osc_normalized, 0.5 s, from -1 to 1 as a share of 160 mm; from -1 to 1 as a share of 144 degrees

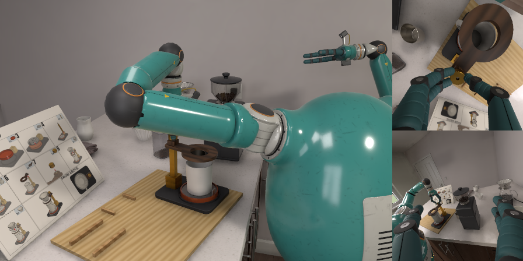R 400 -195 392, 26 96 -7, 92 -27 -30, 126, tips 0 -75 146, 12 74 147, -12 74 147. L 264 387 208, 0 0 -100, -97 26 0, 17, tips 0 20 145, 12 -13 146, -12 -16 146. Base. Camera -678 617 579, 89 -29 -35, -31 -95 -1

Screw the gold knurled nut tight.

[0.000, 0.000, 0.000, 0.000, 0.000, 0.000, -1.00, 0.000, 0.000, 0.000, 0.000, 0.000, 0.000, 0.000, 0.000, 0.000, -0.001, 0.000, -0.002, -0.002, 0.002, -0.023, 0.66, 0.000, 0.086, 0.026, 0.000, -0.050, 0.011, 0.000, -0.083, 0.021, 0.000, 0.000, 0.000]
